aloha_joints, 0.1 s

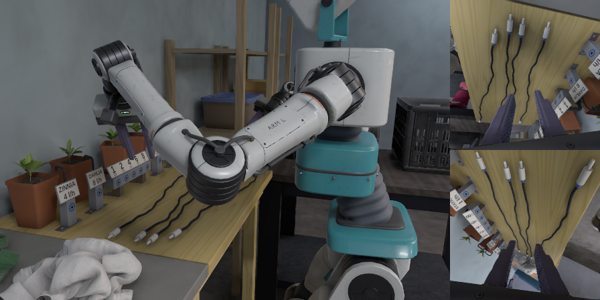R joints -26 44 43 129 -75 83 -76, 341 -280 150, 40 72 -56, -90 18 -41, 36. L joints 51 54 -25 100 -83 98 -33, 475 239 198, 13 -57 -81, 95 31 -7, 36. Torso joints 329. Base. Camera 28 1024 413, 29 -93 -23, -95 -30 1
[0.892, 0.937, -0.431, 1.747, -1.447, 1.711, -0.577, 0.28, -0.448, 0.776, 0.752, 2.254, -1.316, 1.455, -1.335, 0.28, 0.329, 0.000, 0.000, 0.000]

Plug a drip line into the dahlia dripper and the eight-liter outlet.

[0.973, 0.896, -0.537, 1.710, -1.543, 1.766, -0.597, 0.28, -0.366, 0.929, 0.598, 2.222, -1.427, 1.394, -1.252, 0.28, 0.329, 0.000, 0.000, 0.000]
